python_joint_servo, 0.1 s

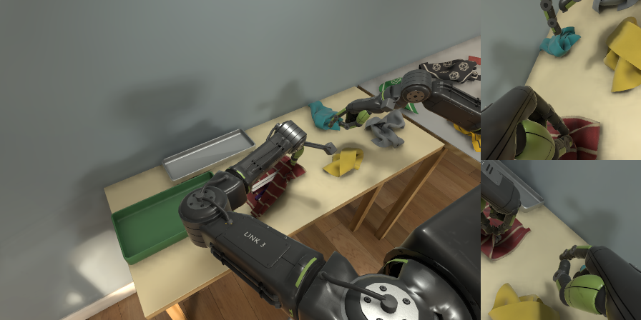R joints 37 56 -31 119 59 -76 32, 466 -228 909, -4 14 -99, 97 26 -1, 0, tips 33 78 95, 29 110 121, 5 40 64, -10 38 59, -22 37 55. L joints 74 21 -87 93 56 -54 29, 507 -51 844, 3 0 -100, -65 76 -2, 0, tips 15 -39 123, 17 -53 124, 7 -45 63, -10 -43 56, -22 -42 51. Torso joints 380. Base. Camera 53 390 1515, 59 -32 -74, -50 -87 -2
right.servo_j([0.654, 0.973, -0.549, 2.076, 1.026, -1.328, 0.556])
right.gripper.move(0.000)
right.move_thumb(0.033, 0.078, 0.095)
right.move_index(0.029, 0.110, 0.121)
right.move_middle(0.005, 0.040, 0.064)
right.move_ring(-0.010, 0.038, 0.059)
right.move_little(-0.022, 0.037, 0.055)
left.servo_j([1.285, 0.358, -1.517, 1.617, 0.973, -0.936, 0.501])
left.gripper.move(0.000)
left.move_thumb(0.015, -0.039, 0.123)
left.move_index(0.017, -0.053, 0.124)
left.move_middle(0.007, -0.045, 0.063)
left.move_ring(-0.010, -0.043, 0.056)
left.move_little(-0.022, -0.042, 0.051)
torso.move(0.380)
base.move(0.000, 0.000, 0.000)

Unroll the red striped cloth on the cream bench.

right.servo_j([0.655, 0.973, -0.549, 2.076, 1.027, -1.329, 0.556])
right.move_ring(-0.010, 0.037, 0.059)
left.servo_j([1.300, 0.373, -1.541, 1.699, 0.912, -0.944, 0.548])
left.move_thumb(0.016, -0.048, 0.120)
left.move_index(0.018, -0.045, 0.121)
left.move_ring(-0.011, -0.043, 0.056)
